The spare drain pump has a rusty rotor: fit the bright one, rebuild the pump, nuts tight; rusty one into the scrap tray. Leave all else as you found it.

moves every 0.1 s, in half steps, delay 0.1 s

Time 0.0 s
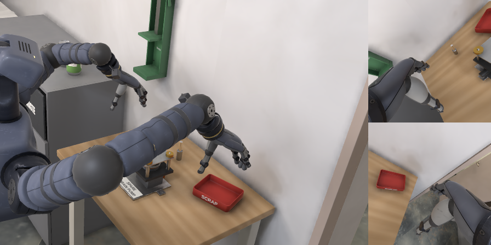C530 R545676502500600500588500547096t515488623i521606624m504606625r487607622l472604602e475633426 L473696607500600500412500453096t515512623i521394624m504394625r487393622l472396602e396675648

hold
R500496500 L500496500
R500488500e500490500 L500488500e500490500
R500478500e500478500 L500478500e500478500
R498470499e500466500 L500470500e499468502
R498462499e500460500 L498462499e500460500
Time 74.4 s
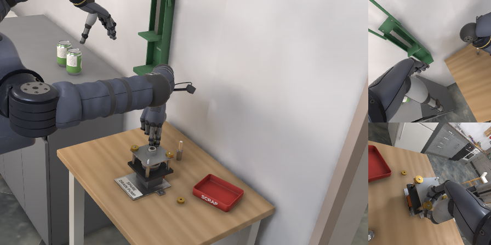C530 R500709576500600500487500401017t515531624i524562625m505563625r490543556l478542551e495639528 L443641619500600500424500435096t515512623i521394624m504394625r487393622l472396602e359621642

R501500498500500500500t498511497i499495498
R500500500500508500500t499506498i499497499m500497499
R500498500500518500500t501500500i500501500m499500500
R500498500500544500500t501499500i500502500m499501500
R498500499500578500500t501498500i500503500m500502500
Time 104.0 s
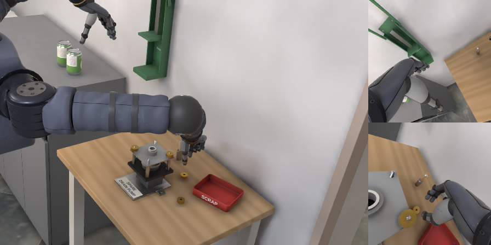C530 R527719572503600504523495597031t515524624i524569625m507570625r490541565l479539559e514629480 L443641619500600500424500435096t515512623i521394624m504394625r487393622l472396602e359621642

R503474502501536503500e501508488
R500472500501546503500e501514491
R497464498501572503500e501512503
R497458498501592503500e500504522
R492460497501600506500e497498547
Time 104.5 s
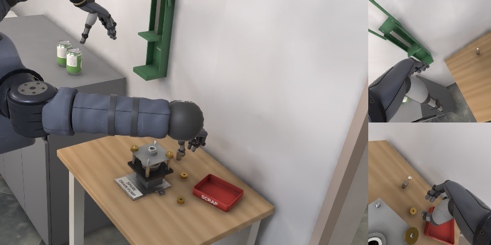C530 R527710571502600503575496566031t515524624i524569625m507570625r490541566l479539560e514631479 L443641618500600500424500435096t515512623i521394624m504394625r487393622l472396602e359621642

R489464495501600506500e495496560
R485468490498600503500e491494569
R480472484498600503500e488494574
R472480481498600503500e484508572
R467488477498600503500e482516568
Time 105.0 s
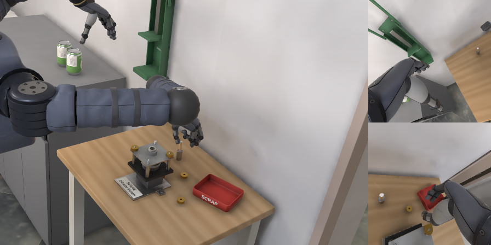C530 R523701568502600503598499478031t515524624i524569625m507570625r490541566l479539560e512631496 L443641619500600500424500435096t515512623i521394624m504394625r487393622l472396602e359621642

R462496474497598505500e484514559
R460502470497596505500e483490554 Le500500500
R460510470497590505500e480470550
R468508476498570503500e484466537
R484504489499536502500
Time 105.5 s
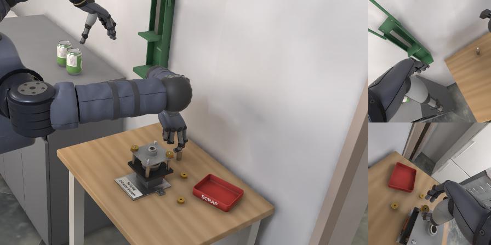C530 R514702561501600501554500416031t515524624i524569625m507570625r490541566l479539560e508629507 L443641619500600500424500435096t515512623i521394624m504394625r487393622l472396602e359621642

hold
hold
hold
R497512501t500502500i499499500m499499500
R496524499t500507499i499497500m499496499r500500499l500500499
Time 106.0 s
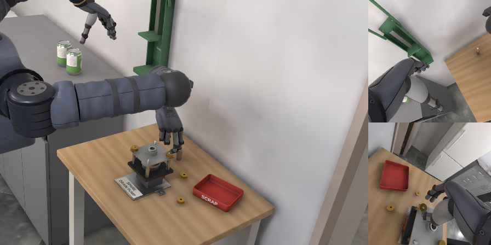C530 R513702560500600500546500411031t515524624i524569625m507570625r490541566l479539560e507627509 L443641619500600500424500435096t515512623i521394624m504394625r487393622l472396602e359621642

R498528499t500503500i499499500m500498500r500499500l501500500
R500526500t500499500m501500500
R500520500i500501500m500501500l500500501
R501514498m500501500
hold
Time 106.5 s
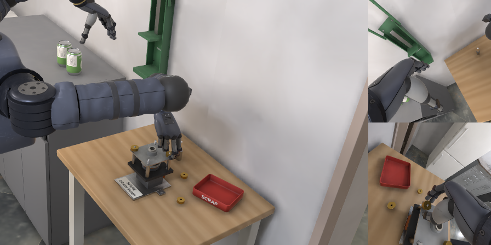C530 R512709560500600500546500411028t515526624i523568625m506568625r490540566l479539560e507631510 L443641619500600500424500435096t515512623i521394624m504394625r487393622l472396602e359621642

hold
hold
R500500500500498500500t500503500i500497500m500496500
R500500500500494500500t500504500i500496500
R500500500500490500500i500496500m500495500
R500500500500480500500t500503500i500496500m500496500
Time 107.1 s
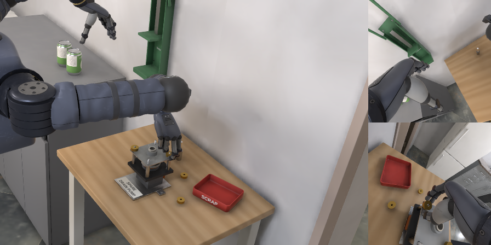C530 R512709560500600500549500413023t515528624i523565625m506565625r490540566l478539560e507631510 L443641619500600500424500435096t515512623i521394624m504394625r487393622l472396602e359621642

R500500500500448500500t500503500i500496500m500500501
R500500500500414500500t500504499i500498499m500498499l500500499e510466471
R498500499500398500500t500516495i499493497m499492496r500501498l501500498
R498500499500396500500t501526490i498487495m499486493r500500497l501500497
R500500500500396500500t501528489i498486495m499486494r500500497e517472434
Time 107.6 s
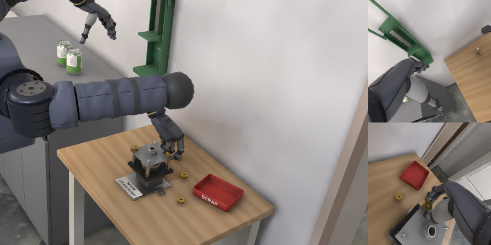C530 R512709560500600500593500462018t517531624i524564625m506563625r490540565l479539559e510624499 L443641619500600500424500435096t515512623i521394624m504394625r487393622l472396602e359621642

R500500500500396500500i498486495m500486494r500500497l501500497
R500498500500396500500r500500497e517500405
R500500500500396500500t500526489r500500497l500500498e514518395
R500500500503396499500r500500497l500500498
R500498500503398499500
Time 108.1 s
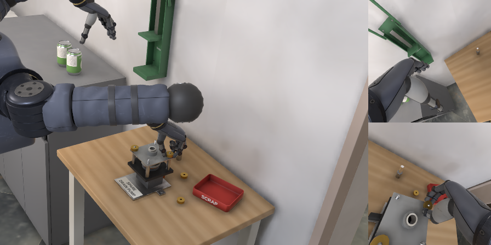C530 R512709560500600499583501557016t517532623i524562624m505563625r491540560l479539555e514623475 L443641618500600500424500435096t515512623i521394624m504394625r487393622l472396602e359621642

R499500502500406500500r500501498l500501498
R499500502500416500500
R499500502502430501500e491444516
R498500503502450501500t500525490i498487496r499501498l500501498
R498498503500468500500e491458535
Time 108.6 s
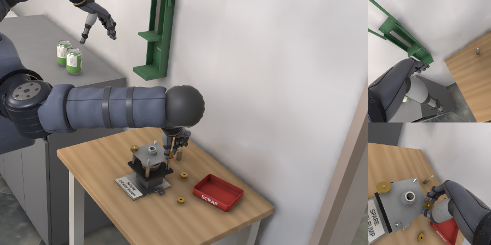C530 R512709560500600500523501597016t516532623i524562624m505563625r491541558l479540553e513615470 L443641618500600500424500435096t515512623i521394624m504394625r487393622l472396602e359621642

R501498503500474500500e496484517
R501500503501476498500t500524490i497489496m500487494r500502499l500501499
R499500504501474498500t500523491m500488495l500501500
R501500503500474500500t499523492i498490497m500489496
R501500503500474500500
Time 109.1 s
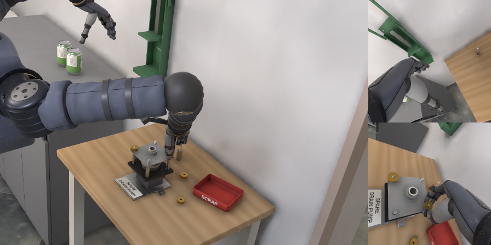C530 R512709560500600500497500600016t516531624i523562625m505562624r490543556l478542551e512614472 L443641618500600500424500435096t515512623i521394624m504394625r487393622l472396602e359621642

R501500503500470500500t499523491e507562473
R501500503500452500500e506584477
R501500503500436500500t499521492i498492497m501491496e503592492 Le500500500
R502500501500424500500t499520493i498493497m501492496e502580521
R502500501500410500500
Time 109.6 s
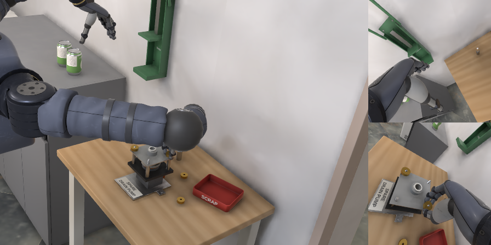C530 R512709560501600500459500591016t515530624i524561625m506562625r490543556l478542551e514633466 L443641618500600500424500435096t515512623i521394624m504394625r487393622l472396602e359621642

R501500503499400502500t499521493i498491497m500491496
R499500502499396502500t500524491i498489496m499488495
R499500502500394500500t500527489i498487496m499487494e492510606
R499500502498392499500
R498500503498394499500t500527489e478492606
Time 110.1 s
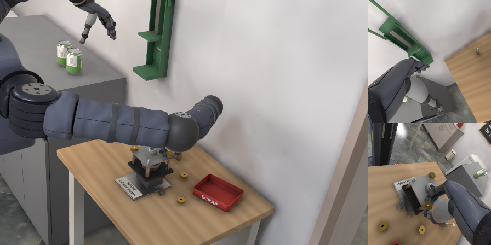C530 R513709560500600501401500513016t516531623i524562625m506562625r490543556l478542551e512642492 L443641618500600500424500435096t515512623i521394624m504394625r487393622l472396602e359621642

R496500502497394501500
R496500502498394499500t500526490e474488584
R497500501498394499500t499525491i497488496m500488495
R497500501498392499500t499523491i497489496m500489495
R497500501497392498500t499522492e485480536
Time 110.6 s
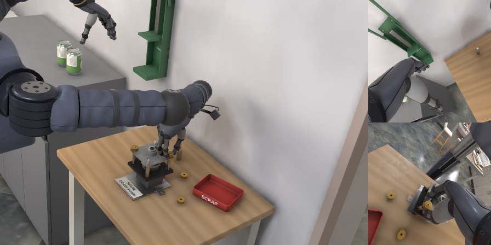C530 R513709560500600501435501424016t516531624i524562625m506562625r490543556l478542551e506639510 L443641619500600500424500435096t515512623i521394624m504394625r487393622l472396602e359621642

R497500501497408498500t499521493i498490497m500490496
R497500501498448499500
R497500501498482499500
Rt498520493m500490496
Rt498519493i498490496
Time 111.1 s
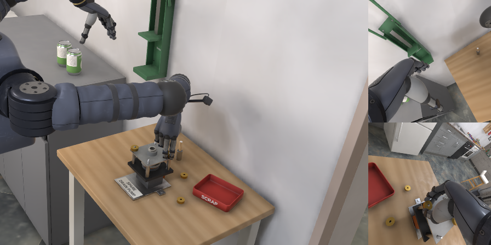C530 R513709560500600500483500402016t516531624i524562625m506563625r490543556l478542551e505636513 L443641619500600500424500435096t515512623i521394624m504394625r487393622l472396602e359621642

R496500499500504500500t499512496i499494498m500494497
R496500499500514500500t500503499i500499499m500498499
R497500501498532499500t500499500i500501500m500501500
R497500498498566499500t500498500i500502500m500502500
R497500498500592500500t500497500i499503500m500503500e510518482
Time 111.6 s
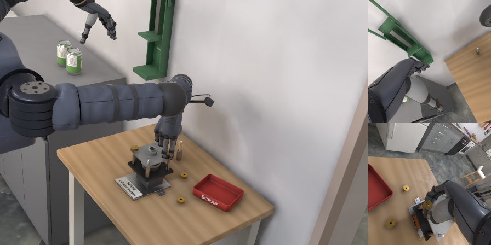C530 R512709560500600500465500406020t516530624i525565625m506564625r490543556l478542551e506638512 L443641619500600500424500435096t515512623i521394624m504394625r487393622l472396602e359621642

R501500498500602500500t500497500i499503500m500503500
R502500497500604500500
R502500497500606500500i500501500m500501500e525510432
R501500498500606500500m500501500r500499502l500499501
R499500497502604501500i500501500l500500502e524500405
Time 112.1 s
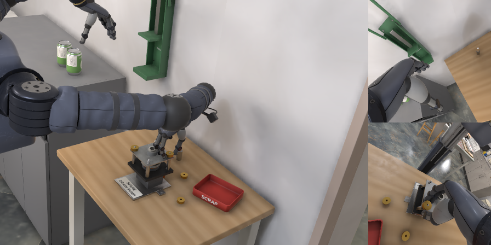C530 R512709560501600500406500466026t516526624i523567625m506567625r490543556l478542551e510641502 L443641619500600500424500435096t515512623i521394624m504394625r487393622l472396602e359621642

R498500499502604501500l500500502
R498500499500604500500r500500502l500500501e513492397
R499500497500604500500l500500501
R501500498501604498500r500500502l500500502e502476409
R501500498503598499500r500500502
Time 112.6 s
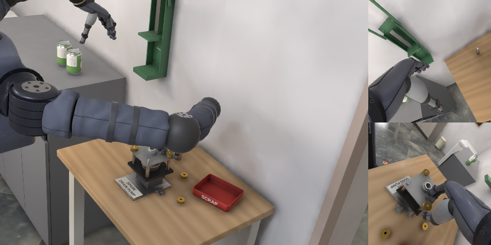C530 R512709560500600499420501561027t516526624i523568625m506568625r490542559l478542553e514640476 L443641619500600500424500435096t515512623i521394624m504394625r487393622l472396602e359621642

R498500499502580501500e499462453
R497500501500564500500r500500502
R499500502501558498500r500499503l500499501e498448496
R500500500500554500500
R498498499500550500500e498472499
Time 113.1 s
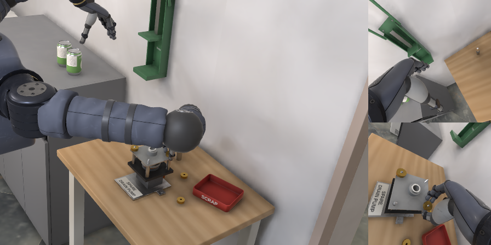C530 R512709560501600500487500599027t516526624i523568625m506568625r490541562l477541555e514626465 L443641619500600500424500435096t515512623i521394624m504394625r487393622l472396602e359621642

R497500501502548501500r500499501l501500501e500506490
R500502500502548501500t499499500r500499501e500528486
R503500499500552500500r500500502l501500502e500548486
R503500499498568499500r500500502
R502500501500582500500
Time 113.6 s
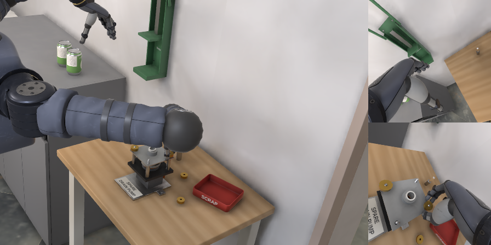C530 R512709560500600500528500596028t515525624i523568625m506568625r490540564l478541557e514631462 L443641618500600500424500435096t515512623i521394624m504394625r487393622l472396602e359621642

R501500503500594500500l500499501
R501500503500602500500
R501500503500604500500e503522584
R501500503498604499500l500499501
R500500500498604499500
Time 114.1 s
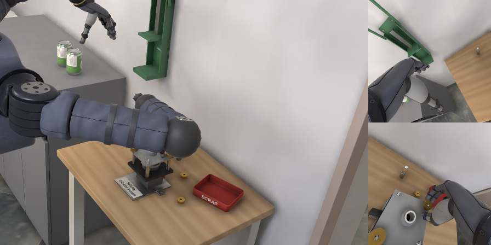C530 R512709560499600501592500539028t515525624i523568625m506568625r490540566l478540558e514639475 L443641619500600500424500435096t515512623i521394624m504394625r487393622l472396602e359621642

R498500499497604501500e485524592
R497502501497606501500e482504592
R497502501497606501500l501500500e481476591
R500500500499604502500e480456581
R502500501499602502500e478450575
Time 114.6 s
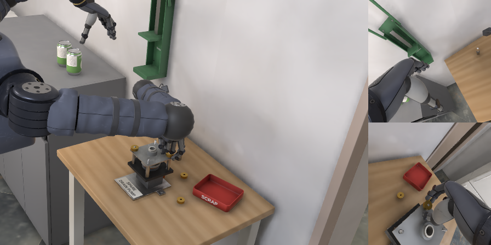C530 R512709560500600500583500445028t514525624i523568625m506568625r490540566l478539559e511642499 L443641619500600500424500435096t515512623i521394624m504394625r487393622l472396602e359621642

R501498503500570500500e483466549
R500498500500528500500
hold
hold
R500500500500496500500t501501500i500499500m500498500e498492506
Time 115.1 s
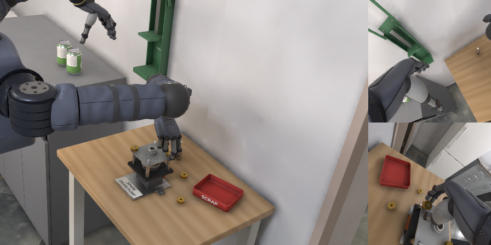C530 R512709560500600500546500411028t514525624i523568625m506568625r490540566l479539559e507635509 L443641619500600500424500435096t515512623i521394624m504394625r487393622l472396602e359621642

R502500501500494500500t501504500i500496500m500496500e499484504
R499498502500490500500m500496500e499482502
R500498500500480500500i500496500m500496500e500480500
R500498500500446500500t500503500i500501500m500497500
R500500500500414500500i500501500m501500500
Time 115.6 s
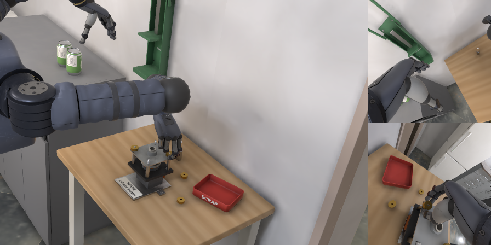C530 R512709560500600500554500416021t515529624i524565625m506564625r490540566l479539559e507631509 L443641619500600500424500435096t515512623i521394624m504394625r487393622l472396602e359621642

R500500500500398500500i500498500m500498499
R500500500500396500500t500510497i499493498m500494497r500500498l500500498
R499500497500396500500t501518494i499490497m499490496r500500497
R500498500500396500500t501519493i499490497m500490496l501500497e516476421
R500498500500396500500m500490496r500500497
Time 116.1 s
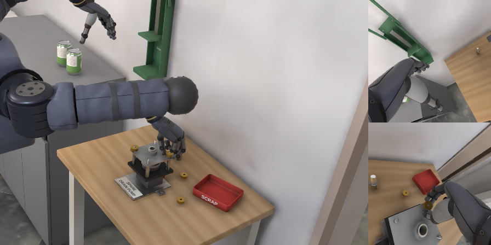C530 R512709560500600500600500501017t516531624i524563625m506562625r490540564l479539557e513623490 L443641619500600500424500435096t515512623i521394624m504394625r487393622l472396602e359621642

R500498500502396501500t500519494r500500497l501501498
R500498500502396501500t500516495i498492498m500492497l500500498e507514395
R500498500503398499500t499514496i498493499r500500497l500500498
R500498500503408499500t500516495i498492498l500500498
R497500501500420500500t500519494i499491497m500491497r500501497l500501498e494460488
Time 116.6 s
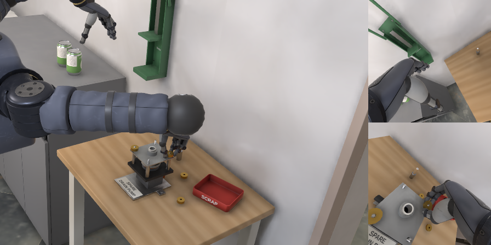C530 R512709560500600500556500583017t516531624i524563626m506562625r491540560l479539554e514623468 L443641618500600500424500435096t515512623i521394624m504394625r487393622l472396602e359621642

R497500501499430502500l500501498
R499498502500448500500t500517494
R499498502501464498500t500512496i498494498m500493497r499501498l500501499e492462526
R499498502500470500500l500501499e496486512
R501498503500472500500i499495498r499501499
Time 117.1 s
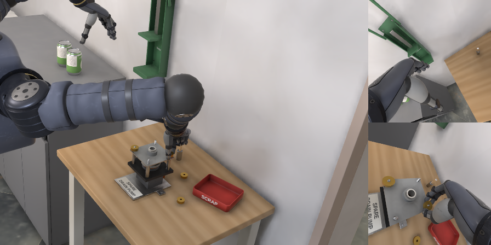C530 R512709560500600500507500600017t516530624i524562625m506562625r490541557l479541552e512612473 L443641619500600500424500435096t515512623i521394624m504394625r487393622l472396602e359621642

R501498503500472500500r500502499
R500498500500470500500t499515496
R500498500500468500500t499518494i498493498m500493497e507564468
R499500502500452500500t499516495i498494498e506582480
R499498502500434500500t499514496m501494498e503590492 Le500500500
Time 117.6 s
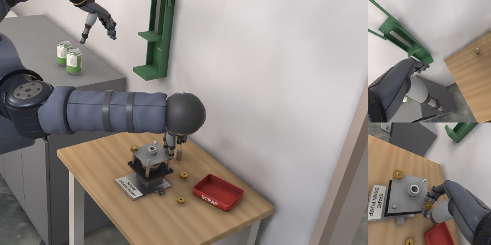C530 R512709560500600499482501598017t516530624i524562625m505562625r490543556l478541551e514623467 L443641618500600500424500435096t515512623i521394624m504394625r487393622l472396602e359621642

R500498500502422501500t499517494i499493498m501493497
R502500501500410500500t499519494i499492498m500492497
R499500502500400500500t499517495i499492498m500492497
R499500502500394500500t499518494i498491497m500491496
R499500502500394500500e490508602
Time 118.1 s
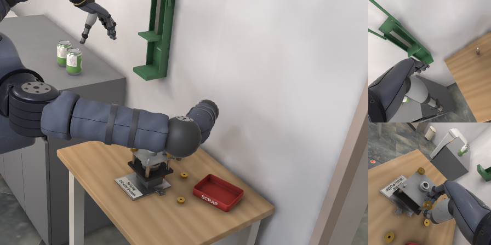C530 R513709560500600500419500559017t516531624i524563625m506562625r490543556l478541551e514640476 L443641618500600500424500435096t515512623i521394624m504394625r487393622l472396602e359621642

R499500502498394499500t499519493
R497500501499394497500e480490603
R497500501499394497500
R499500502497394498500e472488583
R497500501497394498500
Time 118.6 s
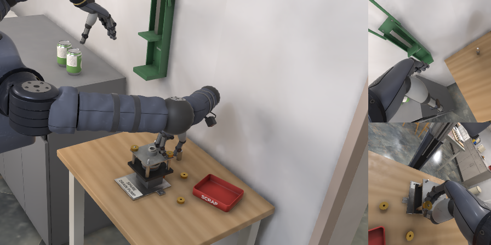C530 R513709560499600501411500455017t516530624i524562625m506562625r490543556l478541551e508640506 L443641619500600500424500435096t515512623i521394624m504394625r487393622l472396602e359621642

R497500501499394497500e481482548
R498500499499394497500
R498498499499406497500
R498498499498446496500
R498500499498482499500
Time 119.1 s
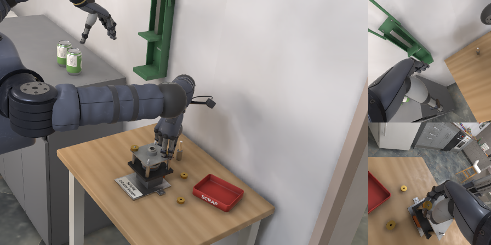C530 R512709560499600501480500402017t517531624i524563625m506562625r490543556l478541551e505636513 L443641619500600500424500435096t515512623i521394624m504394625r487393622l472396602e359621642

R500500500498496499500
hold
hold
R498498499499512497500t498512496i499494498m500495498
R498498499499528497500t500503500i500499500m500499500
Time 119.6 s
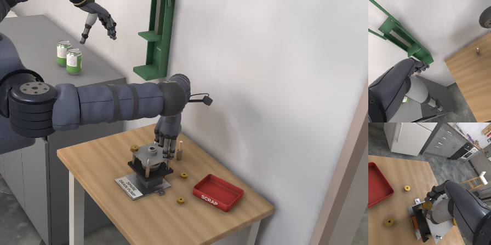C530 R512709560499600500483500401017t517531624i524563625m506562625r490543556l478541551e505636513 L443641619500600500424500435096t515512623i521394624m504394625r487393622l472396602e359621642

R498500499501558498500t500499500i500501500m500501500e503508495
R498500499501588498500t500498500i500502500m500502500
R501500498499602497500t500498500i500503500m500503500
R502500497498604499500m500503500e520514450
R505500496498606499500i500501500
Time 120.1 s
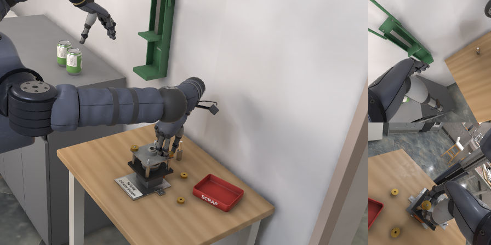C530 R512709560500600500423500437024t516527624i524566625m506565625r490543556l478541551e508640506 L443641619500600500424500435096t515512623i521394624m504394625r487393622l472396602e359621642

R504500498500606500500e526502421
R501500498501606498500
R499498497501604498500e522494401
R499500497500604500500t500499500i500501500m500501500r500498504l500500502
R501500498500606500500l500499503e509486402
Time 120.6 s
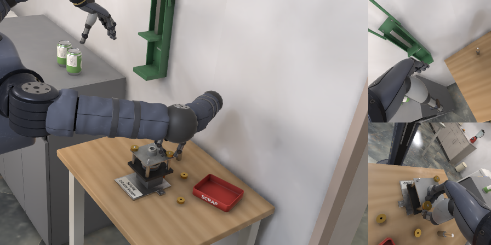C530 R512709560500600500405500530025t516527624i524567625m506566625r490543556l478541551e514640482 L443641619500600500424500435096t515512623i521394624m504394625r487393622l472396602e359621642

R501502498501606498500m500501500r500499504l500500503
R499500497501602498500m500501500r500500502l500500502
R498498499503584499500t499500500r500500503l500500502e497464444
R497498501503566499500r500500503l501498503e497450473 Le500496500
R497500501501560498500t499499500r500500503l501498503
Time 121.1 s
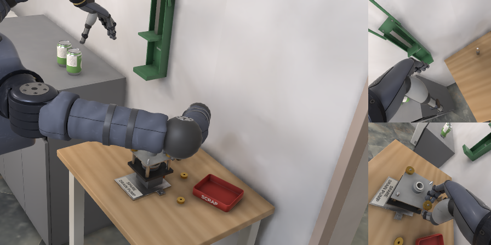C530 R513709560500600500463500593027t516526624i524568625m506568625r490541562l478541555e514631465 L443641618500600500424500435096t515512623i521394624m504394625r487393622l472396602e359621642

R497500501500556500500l501499503
R499498502500548500500r500500502e496446512
R498500499500544500500l500500502
R498500499499542502500r500499501e498482506
R498500499501542503500r500499501
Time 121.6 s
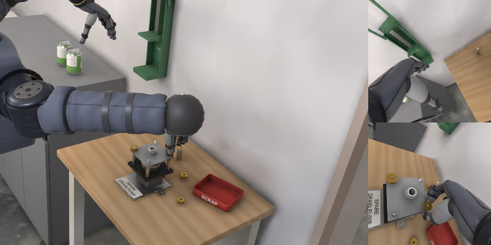C530 R512709560500600500510500600028t515525624i524568625m506568625r490541565l479539559e513621467 L443641619500600500424500435096t515512623i521394624m504394625r487393622l472396602e359621642

R500500500500552500500
R501500498500568500500
R502498501501578498500e505528521
R501498503500590500500
R501500503500600500500e503522573
